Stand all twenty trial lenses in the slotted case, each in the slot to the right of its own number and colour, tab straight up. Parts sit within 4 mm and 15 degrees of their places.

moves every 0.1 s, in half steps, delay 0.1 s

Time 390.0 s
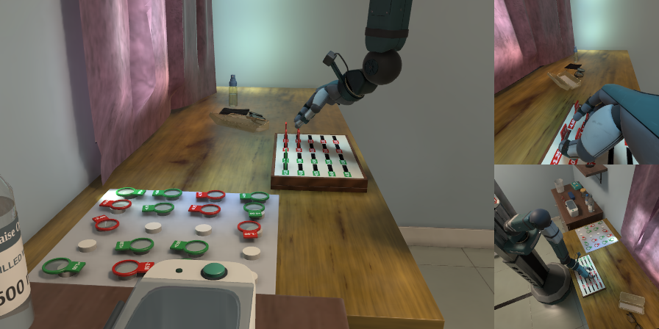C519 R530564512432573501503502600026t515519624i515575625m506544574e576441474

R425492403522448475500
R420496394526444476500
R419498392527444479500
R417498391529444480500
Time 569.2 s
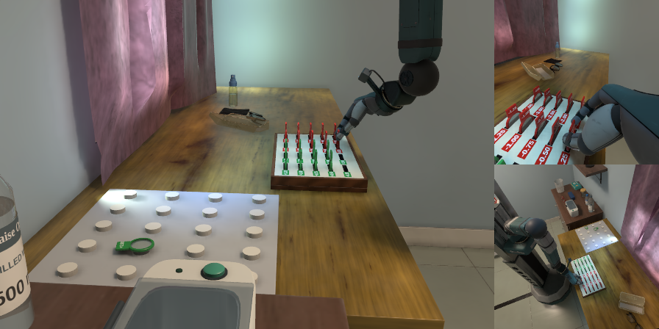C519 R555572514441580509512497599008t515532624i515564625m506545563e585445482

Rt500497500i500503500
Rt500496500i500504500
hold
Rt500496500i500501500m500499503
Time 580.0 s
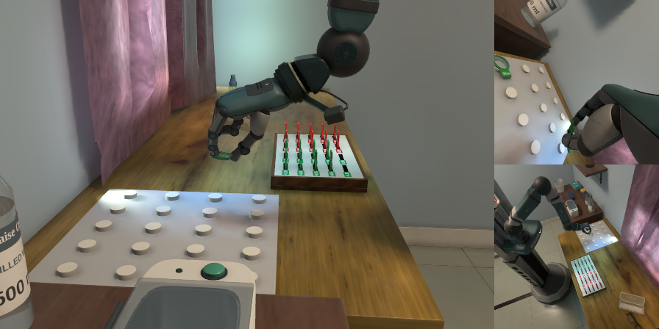C519 R494556428467591523406470483008t515530624i515562625m507544564e557429422

R581500602457558509500
R583502603458560512500
R584502601459560514500
R581502598460560517500
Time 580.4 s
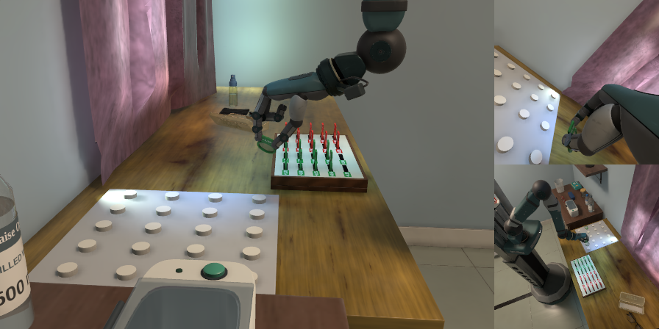C519 R512555448466594506413466535009t515530624i515562625m507545562e560428437

R582504596463560519500
R585504595464560521500
R584504592463562523500
R584506592465562524500
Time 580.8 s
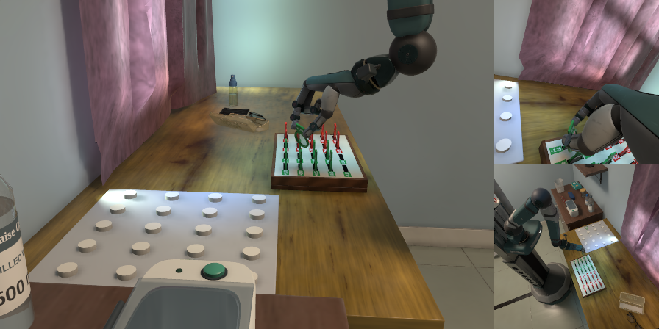C519 R529555467453588497443473578009t515530624i515562625m507545562e566430452

R585510590469560526500
R583518589472560529500
R582530587474560530500
R568542570478548525500
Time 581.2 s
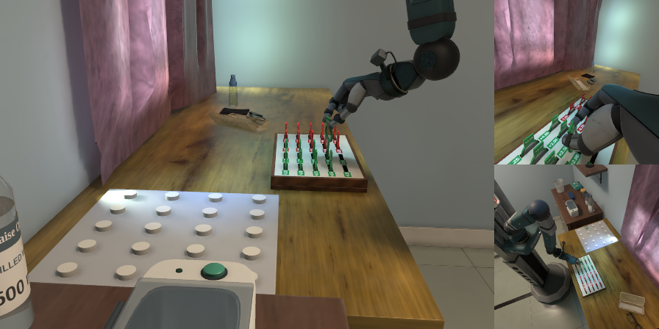C519 R545557485436576502489488599009t515530624i515562625m507545562e574435468

R537548536490524513500
R514542513
R505522504
hold
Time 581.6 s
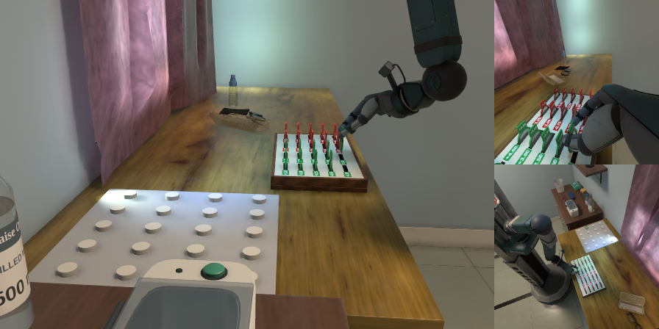C519 R554566495428569509511498599009t515530624i515562625m507545562e577447478

hold
hold
R501504503493502497500
R500506504489502495500
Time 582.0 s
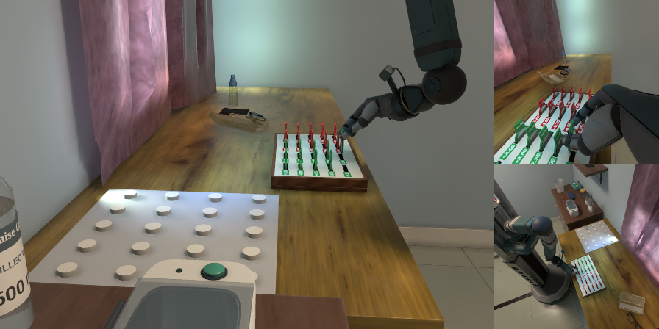C519 R554566495428569510511498599009t515530624i515562625m507545562e578448479

R501506503494500495500
R502508501
R500514500
R500520500
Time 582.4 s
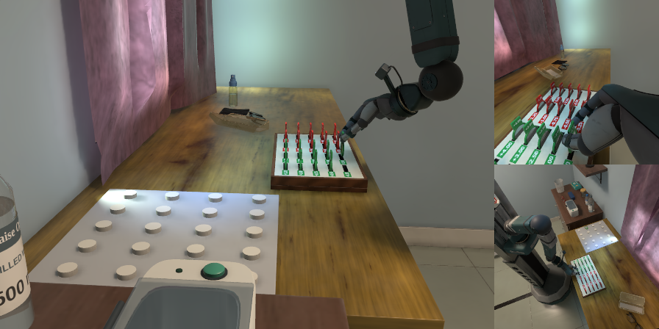C519 R554568495431572507512502599009t515530624i515562625m507545562e578446478

R500520500
R500516500t501508498i501493498
R500508500t500503499i500498499
Rt500499500i500501500
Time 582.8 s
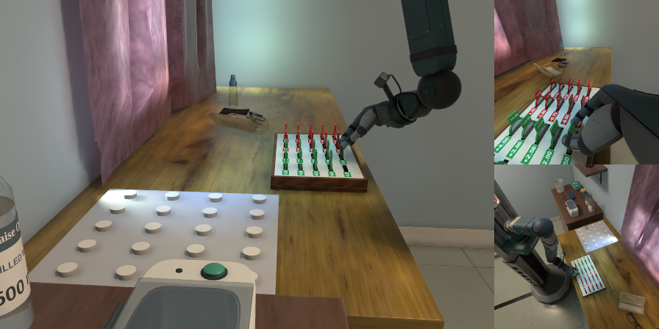C519 R554572495431572507512502599009t515530624i515562625m507545562e577450480

Rt500497500i500503500
Rt500495500i500505500
Rt500494500i500505500m500499505
Rt501496500m500499506
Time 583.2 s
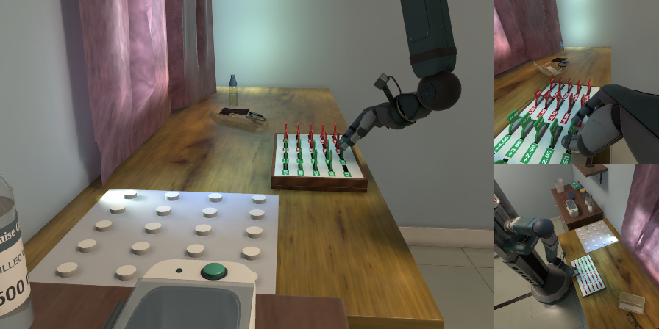C519 R554572495431572507512502599013t515528624i515566625m507545562e577451480

hold
Rm500500504
hold
Rm500500502
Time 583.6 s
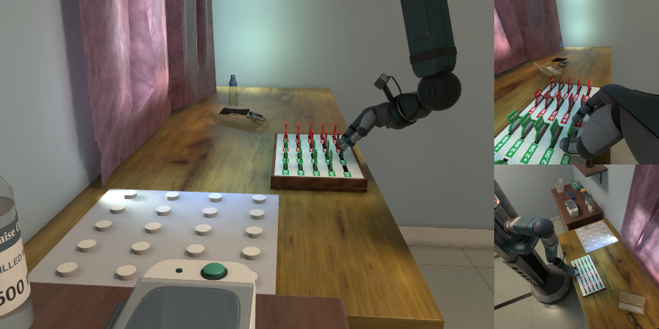C519 R554572495431572506512502599018t515524624i515570625m507544568e577451480

Rm500500502
Rt500501500m500500502
Rm500500502
R500494500m500500502
R500484500m500500502
R500470500
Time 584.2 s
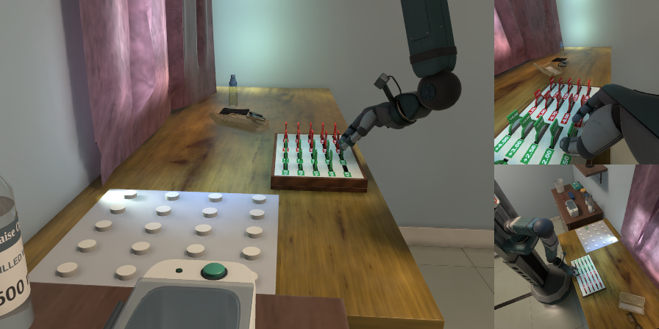C519 R554572495431572506512502599017t515525624i515570625m507544572e577450480

R497460497500498500500t500499500m500500502
R483464470501486494500
R464474438502472486500
R447486413503458479500
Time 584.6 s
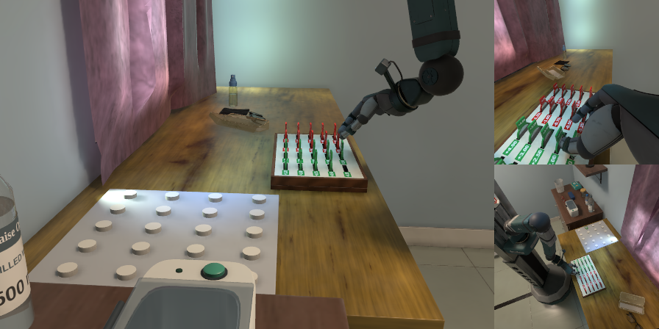C519 R553565492432573504508502600018t515524624i515570625m507544574e578442475

R436492397504450476500
R435496390507446475500
R433498385507442475500
R430498383509442475500
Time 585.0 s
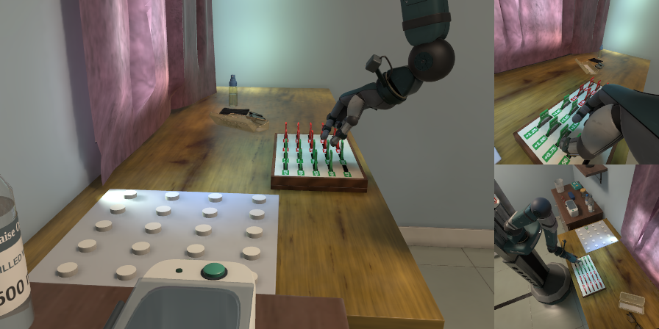C519 R541563471448584485473500596018t515524624i515570625m507544574e569433460

R430498383510440478500
R430498381512440479500
R430498381511442481500
R431498379511442481500
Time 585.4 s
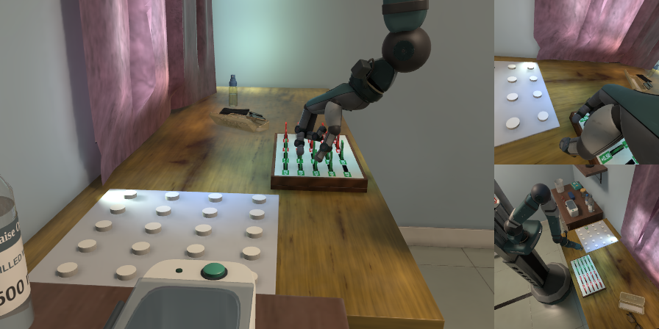C519 R527563447473593475434501575018t515524624i515570625m507544574e563427441

R432498378513442482500
R432498378514442482500
R432498378514444484500
R433498376514446484500
